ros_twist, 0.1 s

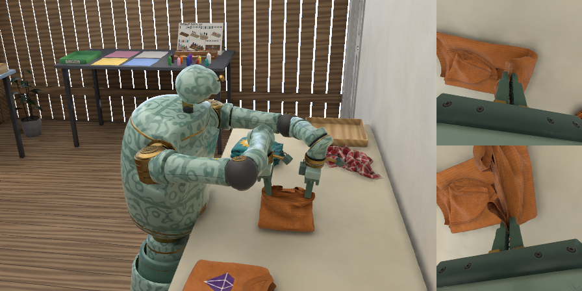R 407 15 125, 12 10 -99, 17 -98 -8, 4. L 541 39 125, -13 7 -99, 16 -98 -9, 4. Base. Camera 767 -1367 919, -34 85 -40, 93 36 -3

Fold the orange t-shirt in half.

right_twist: {linear: {x: 0.000, y: 0.000, z: 0.000}, angular: {x: 0.00, y: 0.00, z: 0.00}}
right_gripper: {position: 0.000}
left_twist: {linear: {x: -0.001, y: 0.004, z: 0.000}, angular: {x: 0.00, y: 0.00, z: 0.00}}
left_gripper: {position: 0.000}
cmd_vel: {linear: {x: -0.049, y: 0.218}, angular: {z: 0.01}}
